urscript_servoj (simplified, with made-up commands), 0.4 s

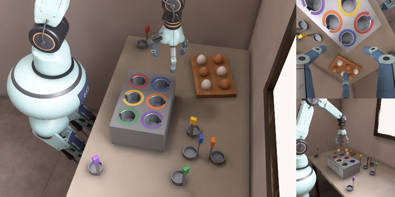R joints 2 10 108 1 55 -104, 425 -17 250, -1 0 -100, -19 98 0, 101, tips 0 -63 147, 49 29 147, -49 29 147. Torso joints 279. Base. Camera 446 -960 1088, -7 66 -75, 99 10 -1
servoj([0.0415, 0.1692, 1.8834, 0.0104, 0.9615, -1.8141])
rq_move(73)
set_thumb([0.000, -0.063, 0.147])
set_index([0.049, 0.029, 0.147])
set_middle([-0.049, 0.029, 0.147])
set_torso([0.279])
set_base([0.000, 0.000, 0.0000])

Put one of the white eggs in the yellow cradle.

servoj([-0.0237, 0.3592, 1.7177, 0.0004, 0.9379, -2.0529])
rq_move(122)
set_thumb([0.000, -0.050, 0.147])
set_index([0.037, 0.021, 0.147])
set_middle([-0.037, 0.021, 0.147])
